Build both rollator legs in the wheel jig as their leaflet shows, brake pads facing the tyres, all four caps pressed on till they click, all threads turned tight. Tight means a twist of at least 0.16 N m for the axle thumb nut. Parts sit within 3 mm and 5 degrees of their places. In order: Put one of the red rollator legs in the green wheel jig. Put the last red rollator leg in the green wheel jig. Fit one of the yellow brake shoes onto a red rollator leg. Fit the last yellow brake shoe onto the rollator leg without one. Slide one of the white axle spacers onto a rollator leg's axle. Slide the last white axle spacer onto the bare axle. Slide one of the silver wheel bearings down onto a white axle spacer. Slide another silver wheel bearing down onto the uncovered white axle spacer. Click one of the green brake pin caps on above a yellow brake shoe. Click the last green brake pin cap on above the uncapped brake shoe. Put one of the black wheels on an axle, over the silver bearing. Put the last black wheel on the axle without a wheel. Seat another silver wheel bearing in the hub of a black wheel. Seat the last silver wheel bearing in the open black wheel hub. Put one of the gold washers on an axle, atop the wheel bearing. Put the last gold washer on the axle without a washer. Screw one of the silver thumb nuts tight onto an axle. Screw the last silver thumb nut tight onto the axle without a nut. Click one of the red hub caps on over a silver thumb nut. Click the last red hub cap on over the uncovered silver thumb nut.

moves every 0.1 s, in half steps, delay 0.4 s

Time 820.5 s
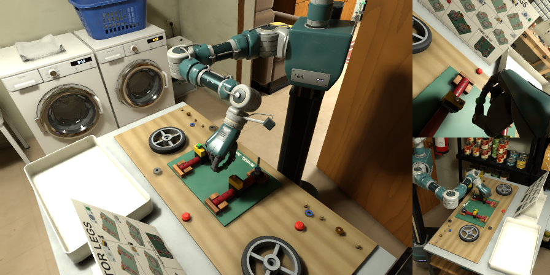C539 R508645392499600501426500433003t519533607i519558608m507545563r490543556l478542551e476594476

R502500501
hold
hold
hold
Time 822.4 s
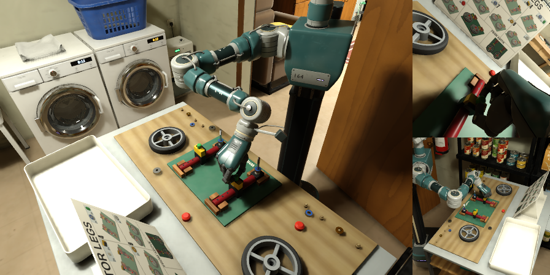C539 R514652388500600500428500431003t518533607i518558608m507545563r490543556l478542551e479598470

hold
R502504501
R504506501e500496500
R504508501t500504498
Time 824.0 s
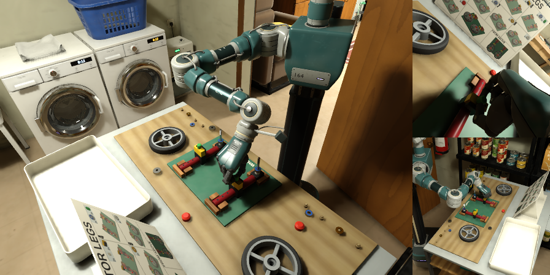C539 R514653388500600500428500431002t518534606i519557607m507545563r490543556l478542551e479598470

hold
R502506501t500505498i500494497
R502504501t500500499i500499500
Rt500499500i500501500
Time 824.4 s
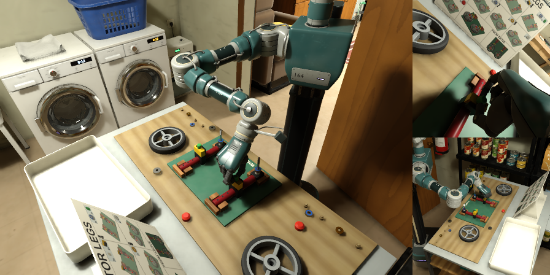C539 R514653388500600500428500431002t518534606i519557607m507545563r490543556l478542551e479598470

R502500501t500498500i500501500
R502496501t500497500i500502500
R502486501t500497500i500502500
R502472501t499491501i499510500m500499504r500499504l500499503
R502460501t499489501i498513500m500498507
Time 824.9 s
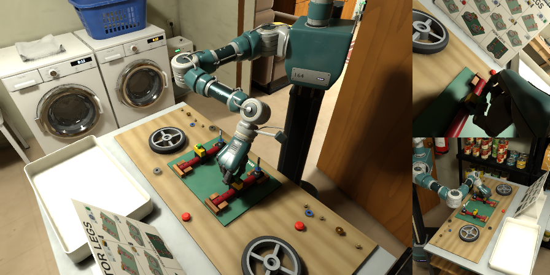C539 R514653388500600500428500431003t517533606i519558607m507545563r490543556l478542551e479598470

R502456501t499492501m500499509r500498507l501498506
R502460501t500497500l500499504
R502474501i499501500m499501504r500500503l500500503
Rm499500503r500500502l500500502
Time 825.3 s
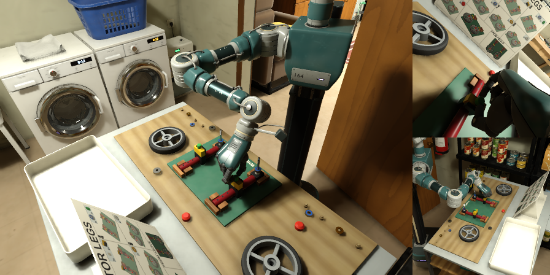C539 R514652388500600500428500431008t517530606i519561607m507545563r490543556l478542551e479597470

Rr500500502
Rm500500501
Ri500500501l501500501
Rt500499504i499503506r500500501
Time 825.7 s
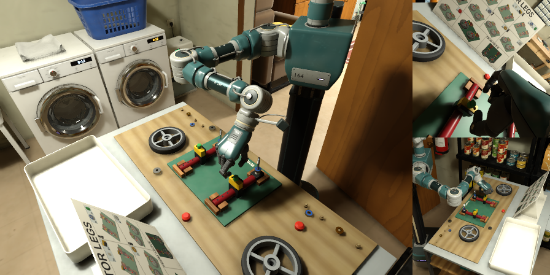C539 R514643388500600500428500431023t517521607i517573607m507543572r490541563l478540557e479594470

Rt501490513i498513515
Rt500478517i498525516l500499501
Rt499471512i500528509
Rt499476504i501518502r500499501
Rt498487499i501508499
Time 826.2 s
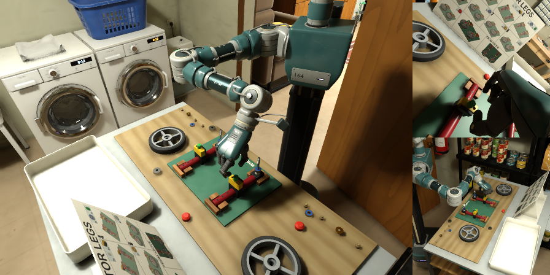C539 R514643388500600500428500431024t517520609i516575611m506543574r490541565l479540559e479594470

hold
hold
hold
R509492481500494500500t500509502i500491502
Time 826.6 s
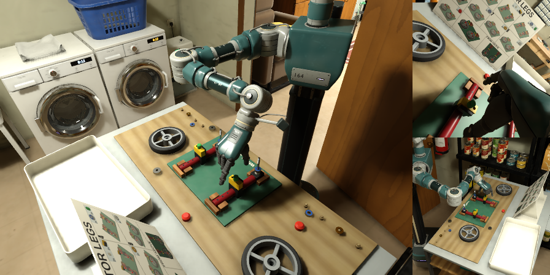C539 R514643388500600500428500431069t516490624i515605624m506543574r490540566l478539559e479594470

R516484460500486500500t500514502i500486502
R522484440500478500500t500517501i500484501e515488467
R523490429500470500500t500512500i500488500e520490461
R523496427498466501500t500510500i500491500e521496463
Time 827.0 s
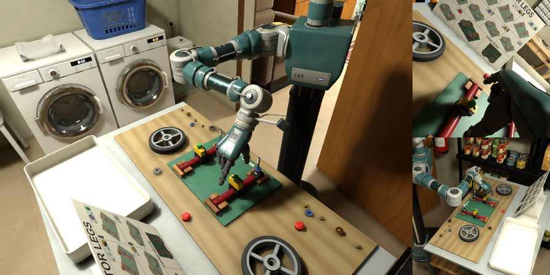C539 R514643388500600500428500431071t515488623i515605624m506543574r490540567l478539560e479594470

R522500431498464501500i500493500r500500499
R522500438498464501500i500498500
R522502440498464501500t500505500i500496500
R520504440498464501500t501512499i501489499m500500497r500501498l501501498
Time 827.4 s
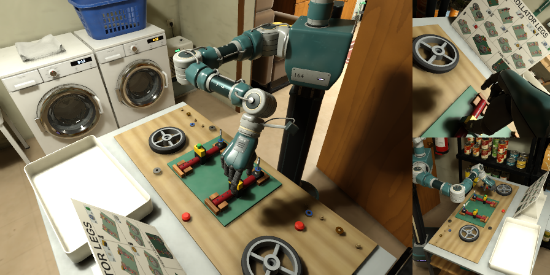C539 R518641375500600501442501419044t515506624i515587625m506543574r490540567l478539560e482592463

R520506440498464501500t500499500i500498500m501500500r500501500l501500500
R521508442500464500500t500497500i500503500m500500501r500500501
R521510442500464500500l500500501
R520512440498464499500
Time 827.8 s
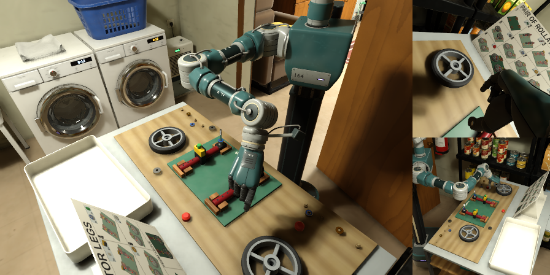C539 R522641361500600501465501406036t515512625i515582625m506543574r490540566l478539559e487592456

R522516438498464499500
R523524435498464501500
R523532433498464501500
R520540440498470501500
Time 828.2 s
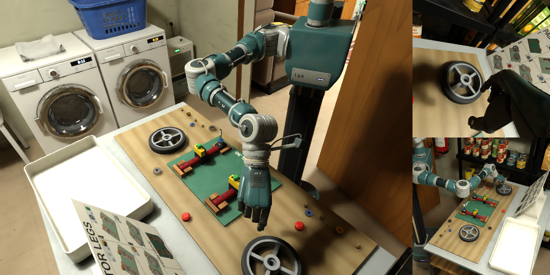C539 R526643348500600501491501400036t515511625i515582625m506543574r490540566l479539559e492594449

R518546453498476501500
R511544474498486501500
R506538490
R502520499
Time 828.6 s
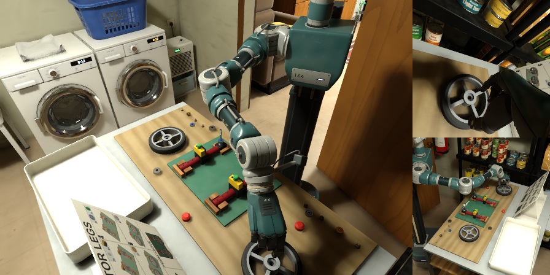C539 R530649334500600501518501402037t515511625i515582625m506544574r490540566l479539559e503598439

hold
hold
R502500501
hold
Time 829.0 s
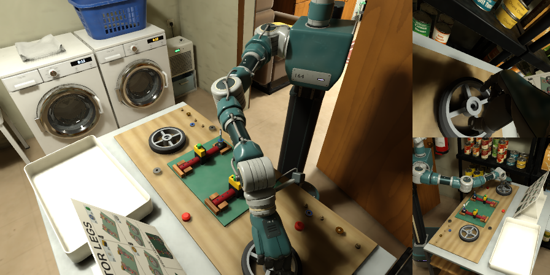C539 R532658329500600500526500403037t515511625i515582625m506544575r490540566l479539559e513603433

R503506503t500506500i500495500
R501514504500498500500
R499522504t500506500i500495500
R501524502t500504500i500495500e510506493
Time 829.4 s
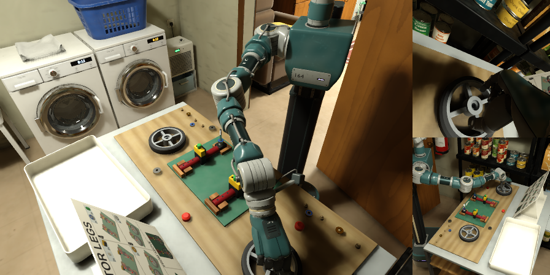C539 R532658329500600500526500403037t515511625i515582625m506544575r490540566l479539559e513604433

R502520501501500502500t500504500i500495500
R502512501t500504500i500495500
R503506503t500504500i500495500
Rt500505500i500495500
